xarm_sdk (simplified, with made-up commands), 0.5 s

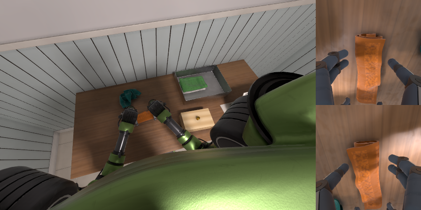R 406 -92 61, 0 0 -100, -100 0 0, 82, tips 0 -50 146, 12 49 147, -12 49 147. L 405 65 62, 0 0 -100, 100 0 0, 82, tips 0 50 146, 12 -49 147, -12 -49 147. Base. Camera 90 -19 875, 41 -13 -90, -31 -95 0
right.set_servo_cartesian([405.5, -91.9, 61.4, 179.8, 0.2, -90.1])
right.set_gripper_position(555)
right.move_thumb(0.0, -50.2, 145.9)
right.move_index(11.5, 49.2, 147.2)
right.move_middle(-11.5, 49.2, 147.1)
left.set_servo_cartesian([405.3, 65.2, 61.7, -179.8, -0.1, 90.1])
left.set_gripper_position(555)
left.move_thumb(0.0, 50.1, 145.5)
left.move_index(11.5, -49.3, 147.0)
left.move_middle(-11.5, -49.3, 147.0)
base.move(0.0, 0.0, 0.0)

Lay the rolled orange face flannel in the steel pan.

right.set_servo_cartesian([409.8, -90.7, 60.2, 177.8, 0.3, -90.1])
right.set_gripper_position(587)
right.move_thumb(0.0, -52.3, 145.9)
right.move_index(11.5, 52.0, 147.1)
right.move_middle(-11.5, 52.0, 147.0)
left.set_servo_cartesian([408.8, 63.0, 60.5, -177.9, -0.2, 90.0])
left.set_gripper_position(592)
left.move_thumb(0.0, 52.3, 145.5)
left.move_index(11.5, -52.0, 147.0)
left.move_middle(-11.5, -52.0, 146.9)
